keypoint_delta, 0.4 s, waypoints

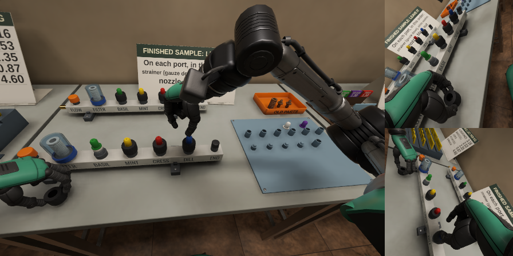R -13 241 252, 0 100 0, -81 0 59, 13, tips 15 27 125, 15 67 125, 7 43 74, -10 40 66, -22 39 60. L -319 380 148, 2 100 0, -63 1 -78, 30, tips 15 -26 124, 24 -71 125, 6 -70 124, -10 -40 61, -21 -40 55. Base. Head -19 36. Camera 408, 3 69 72, 100 -5 0

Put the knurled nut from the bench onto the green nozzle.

R500500500t500500500i500500500m500500500r500500500l500500500 L506453509514499509488499492t502478493i498512497m500512496r500499495l500500497 B500500500
